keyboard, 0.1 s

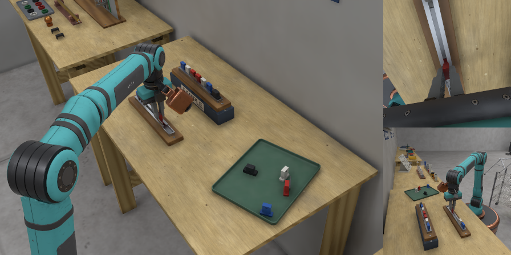R -186 886 1135, 1 100 -1, 85 0 53, 11. Base. Camera 1827, -5 64 76, 100 8 0

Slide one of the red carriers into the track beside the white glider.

> a7 w11 x11
